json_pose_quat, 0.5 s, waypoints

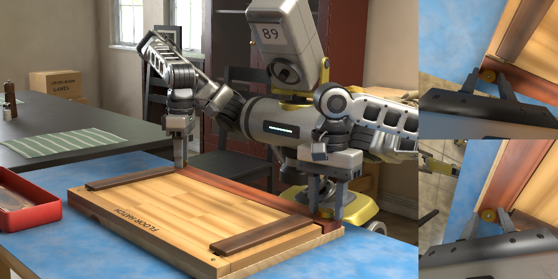R 341 -129 913, 0 0 -100, 83 56 0, 42. L 373 315 914, 0 0 -100, 12 -99 0, 42. Base. Camera 1230 859 1287, -69 -69 -23, -71 71 1
{"right": {"position": [0.341, -0.129, 0.913], "rotation": [0.002, -0.469, -0.883, 0.000], "gripper": 0.042}, "left": {"position": [0.373, 0.315, 0.914], "rotation": [0.002, -0.998, -0.060, 0.000], "gripper": 0.042}, "base": [0.000, 0.000, 0.000]}

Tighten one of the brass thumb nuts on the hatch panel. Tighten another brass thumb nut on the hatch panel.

{"right": {"rotation": [0.002, -0.005, -1.000, 0.001]}, "left": {"position": [0.372, 0.315, 0.914], "rotation": [0.000, -0.815, -0.580, -0.002], "gripper": 0.043}}
